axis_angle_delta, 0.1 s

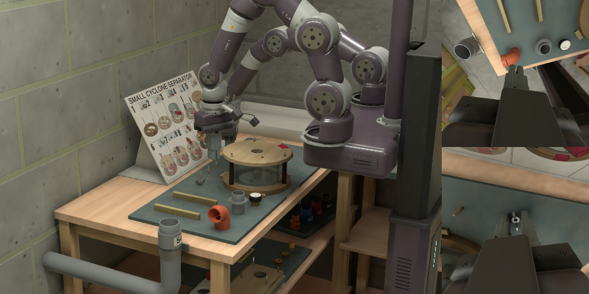R 554 -232 27, 0 0 -100, 37 -93 0, 24. L 364 232 216, 0 0 -100, -48 -88 0, 2. Base. Camera -494 1801 876, 44 -83 -34, -88 -47 0

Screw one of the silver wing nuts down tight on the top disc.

right position: 0.1 0.0 0.0; gripper: 0.0
left position: 0.0 0.0 0.0; gripper: 0.6
base: 0.0 0.0 0.0
